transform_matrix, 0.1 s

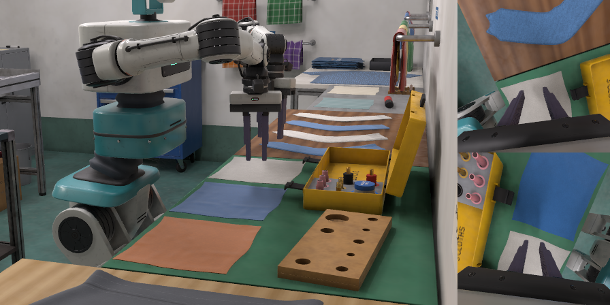R 358 6 873, 1 1 -100, -99 -17 -2, 30. L 343 236 883, -1 -6 -100, 99 -17 0, 50. Base. Camera 740 -1544 1265, -28 93 -23, 96 28 -1
right matrix: 0.168 -0.986 0.014 0.358 -0.986 -0.167 0.010 0.006 -0.008 -0.016 -1.000 0.873; gripper: 0.030
left matrix: 0.172 0.985 -0.014 0.343 0.983 -0.172 -0.058 0.236 -0.059 -0.004 -0.998 0.883; gripper: 0.050
base: 0.000 0.000 0.000

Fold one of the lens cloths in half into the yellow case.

right matrix: 0.046 -0.999 0.001 0.341 -0.997 -0.046 0.056 0.015 -0.056 -0.004 -0.998 0.864
left matrix: 0.068 0.998 -0.003 0.339 0.995 -0.068 -0.070 0.236 -0.070 0.002 -0.998 0.867
